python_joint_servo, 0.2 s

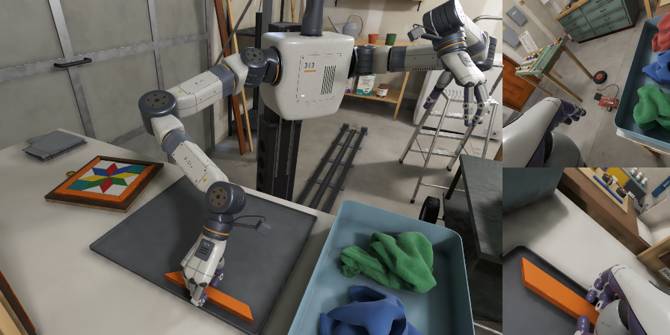R joints 56 69 -76 90 39 -65 86, 558 -513 13, 0 0 -100, 64 -76 0, 10, tips 17 29 107, 18 64 108, 7 44 71, -10 40 63, -21 40 57. L joints 102 38 -73 112 72 -98 70, 525 113 359, 0 0 -100, -100 0 0, 96, tips 15 12 123, 21 -106 124, 4 -106 125, -13 -107 122, -28 -104 102. Torso joints 685. Base. Camera 986 -602 608, -79 34 -52, 38 93 3
right.servo_j([0.975, 1.199, -1.322, 1.564, 0.677, -1.131, 1.499])
right.gripper.move(0.010)
right.move_thumb(0.017, 0.029, 0.107)
right.move_index(0.018, 0.064, 0.108)
right.move_middle(0.007, 0.044, 0.071)
right.move_ring(-0.010, 0.040, 0.063)
right.move_little(-0.021, 0.040, 0.057)
left.servo_j([1.773, 0.665, -1.273, 1.959, 1.255, -1.710, 1.220])
left.gripper.move(0.096)
left.move_thumb(0.015, 0.012, 0.123)
left.move_index(0.021, -0.106, 0.124)
left.move_middle(0.004, -0.106, 0.125)
left.move_ring(-0.013, -0.107, 0.122)
left.move_little(-0.028, -0.104, 0.102)
torso.move(0.685)
base.move(0.000, 0.000, 0.000)

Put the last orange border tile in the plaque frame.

right.servo_j([0.989, 1.233, -1.303, 1.615, 0.692, -1.174, 1.513])
right.gripper.move(0.000)
right.move_thumb(0.017, 0.033, 0.104)
right.move_index(0.019, 0.057, 0.106)
right.move_middle(0.007, 0.044, 0.068)
right.move_ring(-0.010, 0.040, 0.061)
right.move_little(-0.021, 0.039, 0.056)
left.servo_j([1.774, 0.666, -1.272, 1.961, 1.256, -1.710, 1.221])
